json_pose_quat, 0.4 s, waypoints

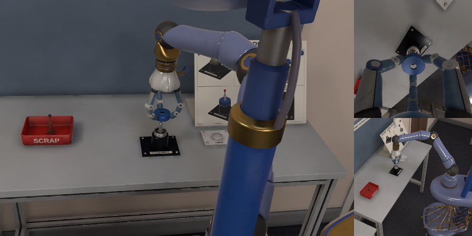R 578 -145 131, 0 1 -100, -95 30 0, 45, tips 0 -29 146, 27 15 146, -27 16 146. Camera -299 423 792, 68 -49 -54, -54 -84 8
{"arm": {"position": [0.578, -0.145, 0.131], "rotation": [0.002, -0.592, 0.806, 0.002], "gripper": 0.045, "thumb": [0.000, -0.029, 0.146], "index": [0.027, 0.015, 0.146], "middle": [-0.027, 0.016, 0.146]}}

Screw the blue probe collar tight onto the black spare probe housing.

{"arm": {"position": [0.578, -0.145, 0.094], "rotation": [0.003, -0.592, 0.806, 0.001], "gripper": 0.030, "thumb": [0.000, -0.002, 0.134], "index": [-0.006, -0.005, 0.126], "middle": [0.007, -0.004, 0.126]}}
